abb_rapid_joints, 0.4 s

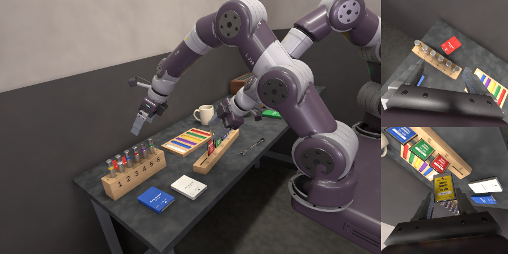R joints -50 11 31 96 -85 22 58, 451 143 171, 67 22 -71, -72 44 -54, 53. L joints 10 34 -10 97 -32 28 -132, 600 345 225, 49 34 -80, 57 -82 0, 94. Torso joints 685. Base. Camera -110 644 531, 74 -53 -41, -62 -78 -12
T_ROB_R: MoveAbsJ [-49.5,11.5,30.6,95.9,-85.2,21.5,58.4], vmax, fine, tool0;
T_ROB_R: g_MoveTo 52.8;
T_ROB_L: MoveAbsJ [10.5,34.4,-9.5,96.9,-31.7,27.8,-131.6], vmax, fine, tool0;
T_ROB_L: g_MoveTo 94.0;
Set_torso [684.8];
Set_base [0.0,0.0,0.0];

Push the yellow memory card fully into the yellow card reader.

T_ROB_R: MoveAbsJ [-48.5,12.6,27.0,102.2,-99.4,23.6,27.1], vmax, fine, tool0;
T_ROB_R: g_MoveTo 43.0;
T_ROB_L: MoveAbsJ [8.3,35.5,-8.9,96.4,-27.3,28.4,-135.8], vmax, fine, tool0;
